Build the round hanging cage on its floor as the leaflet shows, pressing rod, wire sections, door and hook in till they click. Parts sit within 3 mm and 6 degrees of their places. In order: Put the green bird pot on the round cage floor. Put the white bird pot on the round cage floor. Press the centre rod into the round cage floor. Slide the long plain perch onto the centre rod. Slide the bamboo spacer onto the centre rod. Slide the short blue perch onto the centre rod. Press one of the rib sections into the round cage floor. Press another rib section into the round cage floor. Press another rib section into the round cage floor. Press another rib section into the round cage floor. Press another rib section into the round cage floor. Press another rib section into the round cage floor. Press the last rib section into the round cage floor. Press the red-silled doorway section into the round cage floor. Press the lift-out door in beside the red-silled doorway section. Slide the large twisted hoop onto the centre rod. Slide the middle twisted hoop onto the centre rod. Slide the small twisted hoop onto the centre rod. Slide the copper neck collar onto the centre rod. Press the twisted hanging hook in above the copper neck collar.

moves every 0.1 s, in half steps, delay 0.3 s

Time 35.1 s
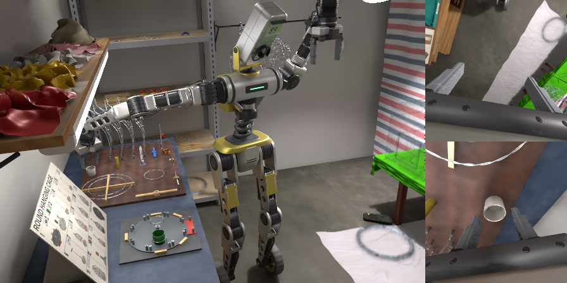C523 R343685634483597518426500433054e417606605 L604569598500600500589500545110e618537665

hold
R500502500
hold
R498500501500500500485
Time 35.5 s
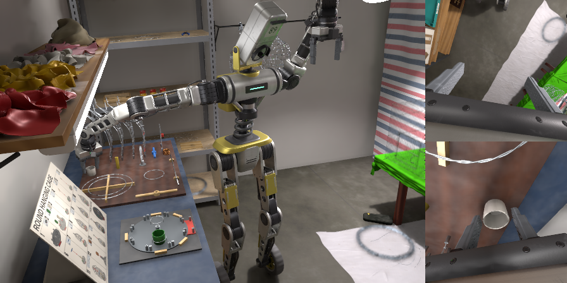C523 R342691635483597518426500433054e416608609 L604569598500600500589500545110e618537665

hold
hold
hold
hold
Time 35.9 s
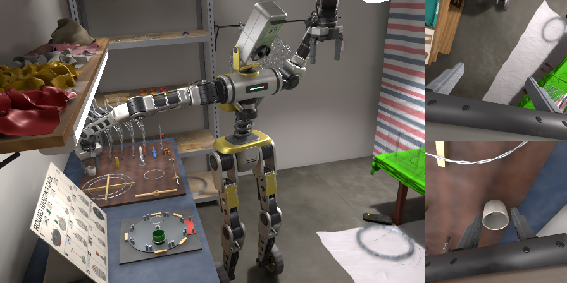C523 R342691635483597518426499433041e415608609 L604569598500600500589500545110e618537665

hold
R504480495
R512460484
R534452455
R556456429
R571470411
